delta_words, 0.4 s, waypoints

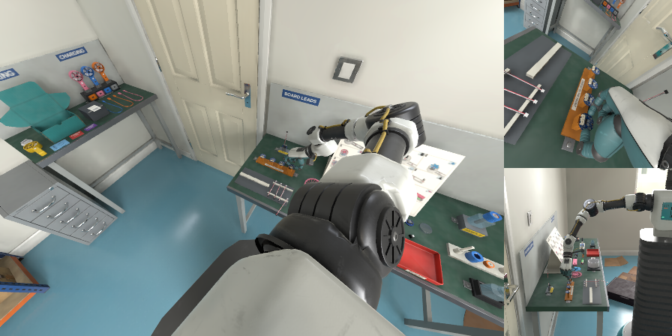R 206 693 546, -4 100 -4, -81 -1 58, 16, tips 17 24 107, 17 66 109, 7 45 65, -10 42 58, -22 41 52. Base. Head -48 52. Camera 1540, 0 79 61, 100 0 0

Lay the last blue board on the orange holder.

R right 1 down 9 away 1 tipaway 0 close 15t500502498i501494497m500500500r500499500l501499501 B500500500
